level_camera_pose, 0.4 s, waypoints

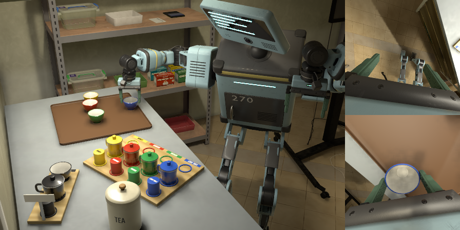R -221 842 1768, 0 100 0, -100 0 1, 80. L 457 597 1163, 0 100 0, -94 0 33, 110. Base. Camera 1654, 0 46 89, 100 0 0
R445711692500600500400500501080 L614649541500600500406500533110 B500500500

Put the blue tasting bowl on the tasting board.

R445707691500600501400500500069
